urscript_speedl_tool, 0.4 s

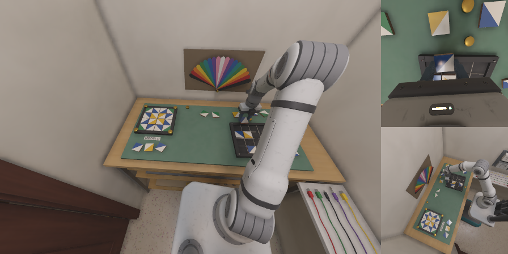R 339 599 541, 0 100 0, 100 0 8, 47. Base. Camera 672, 0 78 62, 100 0 0

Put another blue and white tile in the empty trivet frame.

speedl(in_tool([-0.150, 0.169, 0.002, 0.01, 0.00, 0.16]), a=5)
rq_move(170)
set_base([0.000, 0.000, 0.000])
